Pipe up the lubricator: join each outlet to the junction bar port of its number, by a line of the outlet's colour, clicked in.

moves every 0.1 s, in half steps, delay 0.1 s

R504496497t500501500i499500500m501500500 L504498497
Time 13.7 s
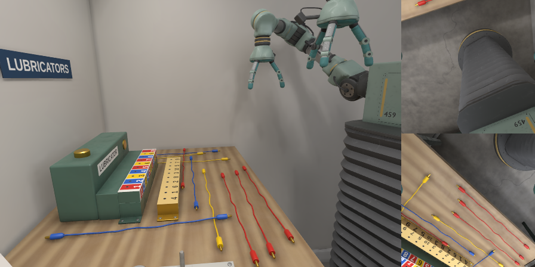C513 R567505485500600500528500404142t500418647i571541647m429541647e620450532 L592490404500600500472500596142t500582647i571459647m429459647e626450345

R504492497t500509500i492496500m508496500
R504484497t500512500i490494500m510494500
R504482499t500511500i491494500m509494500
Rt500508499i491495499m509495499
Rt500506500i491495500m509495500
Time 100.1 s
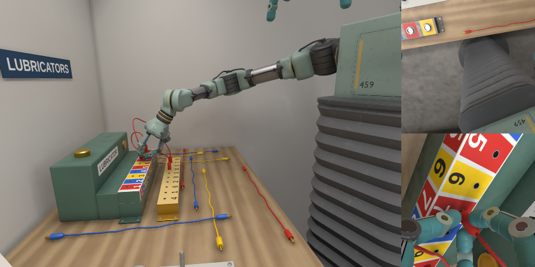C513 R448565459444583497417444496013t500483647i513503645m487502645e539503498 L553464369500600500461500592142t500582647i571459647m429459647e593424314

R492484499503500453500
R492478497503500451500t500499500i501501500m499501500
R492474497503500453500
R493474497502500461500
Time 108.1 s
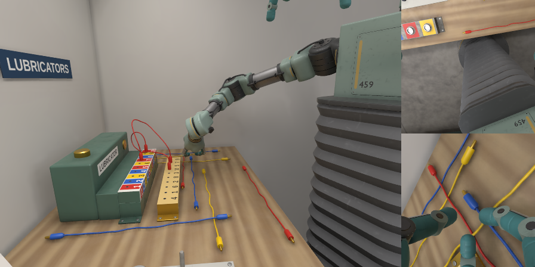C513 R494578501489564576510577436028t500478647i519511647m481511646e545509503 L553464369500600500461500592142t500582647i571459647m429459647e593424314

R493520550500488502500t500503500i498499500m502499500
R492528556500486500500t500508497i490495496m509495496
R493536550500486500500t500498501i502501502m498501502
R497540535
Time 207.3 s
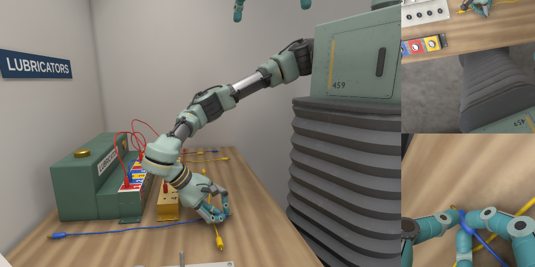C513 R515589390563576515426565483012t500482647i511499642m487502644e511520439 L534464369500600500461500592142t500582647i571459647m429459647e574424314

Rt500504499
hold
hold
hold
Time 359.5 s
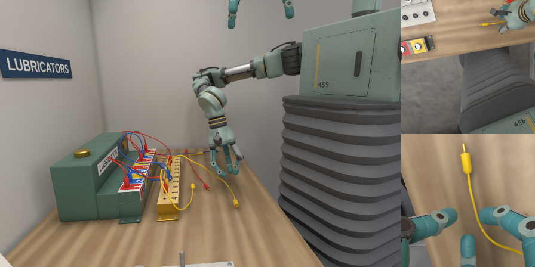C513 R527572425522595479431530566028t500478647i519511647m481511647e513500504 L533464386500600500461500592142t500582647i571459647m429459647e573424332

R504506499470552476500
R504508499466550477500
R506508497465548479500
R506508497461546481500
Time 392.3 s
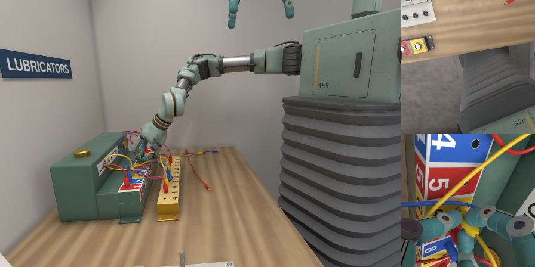C513 R448564449443579521423439521011t500484647i512498643m489503644e507486494 L533464386500600500461500592142t500582647i571459647m429459647e573424332

R506512501
R504510501502500498500
Rt500497500
Rt500496499
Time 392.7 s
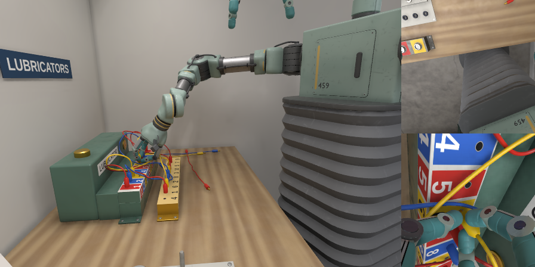C513 R448565449443580520423440522010t500484647i512499643m489504644e507486495 L533464386500600500461500592142t500582647i571459647m429459647e573425332

Rt500495499
Rt500499500
Rt500501501
R504504501500502498500t500500501i506512504m493507503
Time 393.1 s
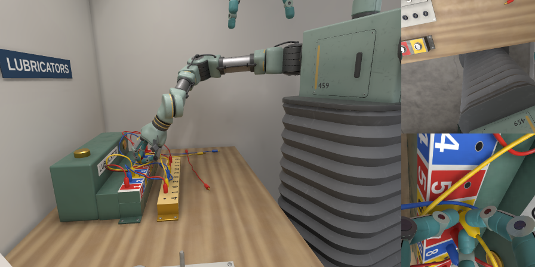C513 R448565449443580520423440521013t500481646i512499643m489504644e507486495 L533464386500600500461500592142t500582647i571459647m429459647e573425332

R504500499499502494500t500499500i508514504m492508503
R502494500496502488500i509514504m492507503
R500488498493500479500i506508502m496503501
R500488500489500469500i501500500m499500500
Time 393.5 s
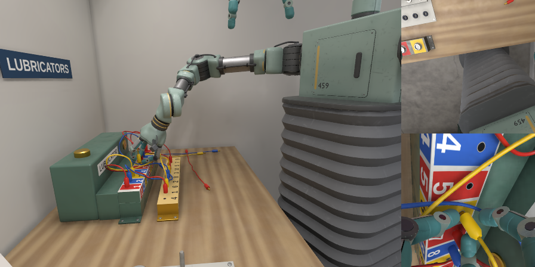C513 R448566449447582520421444523026t500481646i519512647m482511647e507486494 L533464386500600500461500592142t500582647i571459647m429459647e573425332

R498486500486500460500i498497499m501499500
R496486501485500454500
R494482501483502450500
R492482501482502448500i499499500m501500500
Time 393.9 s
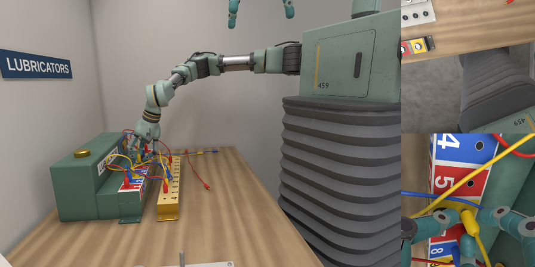C513 R448565450468594513410465527025t500480646i518511646m482510647e507484495 L533464386500600500461500592142t500582647i571459647m429459647e573424332

R492476501482502448500
R492476501483500452500m501502500
R496478499487498467500
Rm500504500
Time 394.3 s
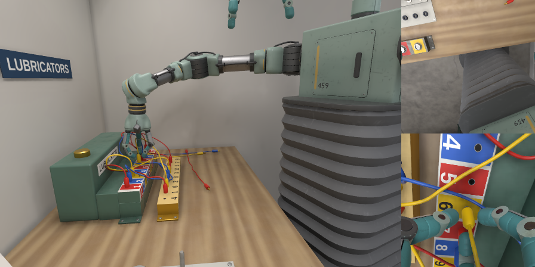C513 R447562450496600502405496530023t500480647i518510646m483508646e505484489 L533464386500600500461500592142t500582647i571459647m429459647e573424332

hold
hold
hold
R504498501t500505500i496498500m504499500
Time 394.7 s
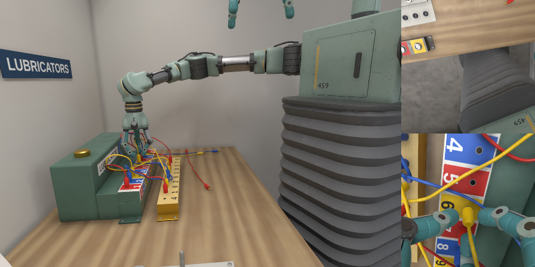C513 R447561449500600500404500529024t500480647i518510646m483510646e505485487 L533464386500600500461500592142t500582647i571459647m429459647e573424332

R502498502m504498500
Rt500505500i496498500
Rt500505500i496497500m504498500
Rt500505500i496497500m504498500
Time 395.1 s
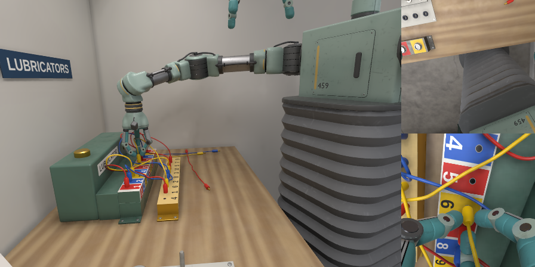C513 R446561450500600500404500529015t500485647i514508647m487508646e505485487 L533464386500600500461500592142t500582647i571459647m429459647e573424332

Rt500505500i496497500m504498500
Rt500505500i495498500m504498500
Rt500503500i495498500m504498500
R504500497t500499500i499500500m504498500
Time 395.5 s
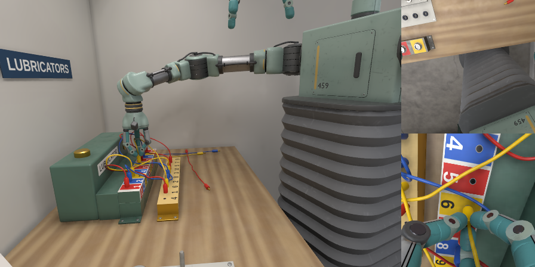C513 R447561450500600500404500529005t500491647i510506647m490506647e505485487 L533464386500600500461500592142t500582647i571459647m429459647e573424332

R506502497t500507497i491495495m508495496
R506510497t500508496
R506516497
R506524499t500507497
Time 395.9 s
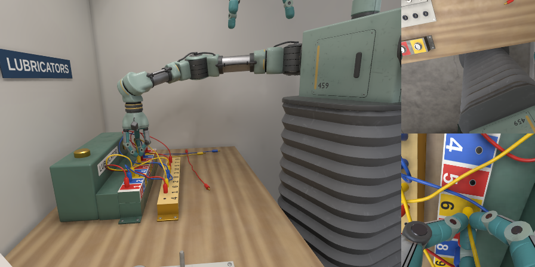C513 R447561449500600500404500529003t500492647i509505647m492505647e505485487 L533464386500600500461500592142t500582647i571459647m429459647e573424332

R506530499
R504536501
R504538501502500498500
R505538503
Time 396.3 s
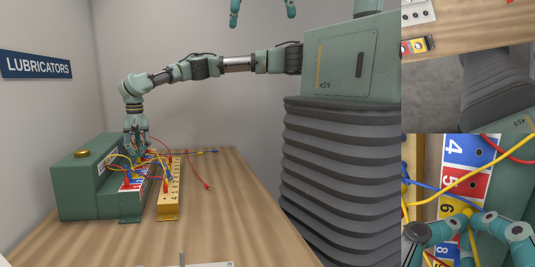C513 R447562449499600500404499529003t500492646i508505646m491505646e504486486 L534464386500600500461500592142t500582647i571459647m429459647e573425332

R502528502
R504518501
R504506501
R502498502
R504494501
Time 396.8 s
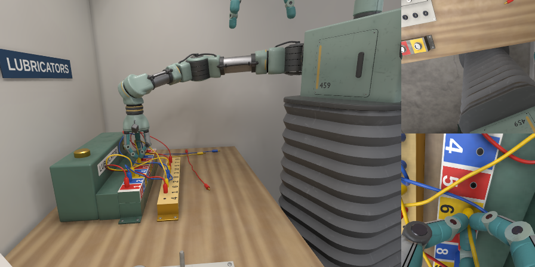C513 R447563449500600500404500530003t500492647i508505646m491505646e504487486 L534464386500600500461500592142t500582647i571459647m429459647e573425332

R504492501
hold
hold
hold
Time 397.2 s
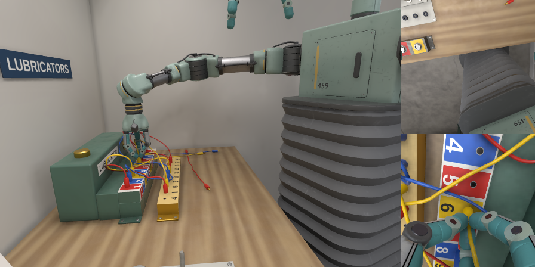C513 R447562449501600500404501529003t500491647i508505647m491505647e504486486 L533464386500600500461500592142t500582647i571459647m429459647e573425332

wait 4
R504494499
hold
hold
hold
Re501518496
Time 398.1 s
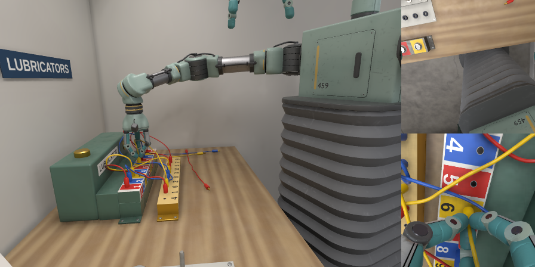C513 R447562449501600500404500529003t500492647i508505647m491505647e505486487 L533464386500600500461500592142t500582647i571459647m429459647e573424332

Re502534498
Re504542499
Re501542494
Re503540493
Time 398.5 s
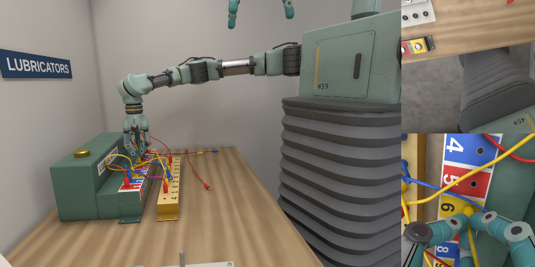C513 R447562449500600500404500529002t500492647i508505647m491505647e505490488 L533464386500600500461500592142t500582647i571459647m429459647e574425332

Re503544490
Re502546488
Re504542487
Re504540485
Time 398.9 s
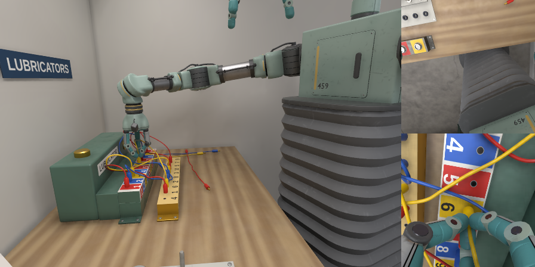C513 R447562449501600500404500529002t500492647i508505647m491505647e506497488 L533464386500600500461500592142t500582647i571459647m429459647e573424332

Re504540483
Re506538483
hold
hold
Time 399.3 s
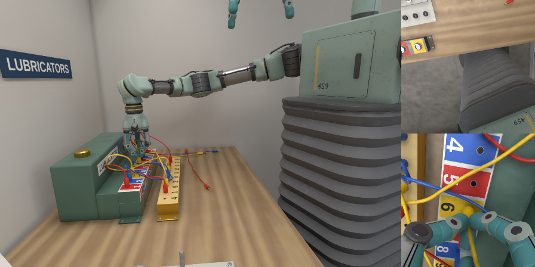C513 R447562449500600500404500529002t500492647i508505647m492505647e507504487 L533464386500600500461500592142t500582647i571459647m429459647e573425332

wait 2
Rt500505497i493496496m506497496
Rt500499499i499499498m501500498
Rt500490500i507504500m493504500
Rt500486500i511506500m490506500
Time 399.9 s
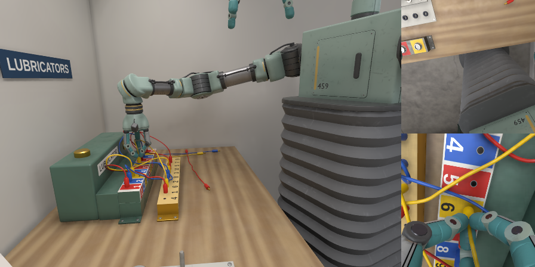C513 R447562449500600500404500529006t500490646i509506646m490505646e507504487 L533464386500600500461500592142t500582647i571459647m429459647e573425332

Ri511506500m489506500
Ri506503500m491506500
Rm493505501
R504496501m494504501
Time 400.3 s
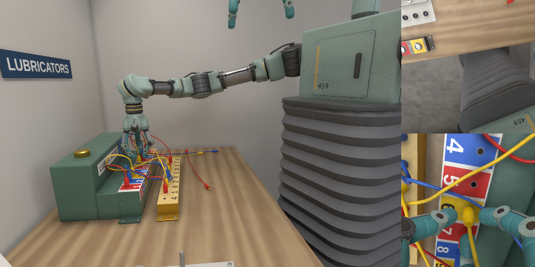C513 R447562449500600500404500529027t500478647i519511646m482510645e507504487 L533464386500600500461500592142t500582647i571459647m429459647e573425332

Rm495504502
R504494501
R504486501
R502466502500502500500
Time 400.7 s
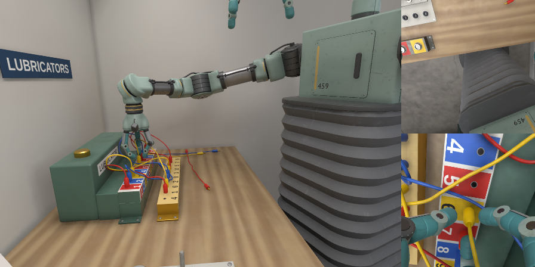C513 R447562449500600500404500529029t500478647i519511646m480512646e507504487 L533464386500600500461500592142t500582647i571459647m429459647e573425332

R502442502500504498500
R504414499497510492500m498501501
R508392499496516484500m501499500
R516370500493524479500m503498499
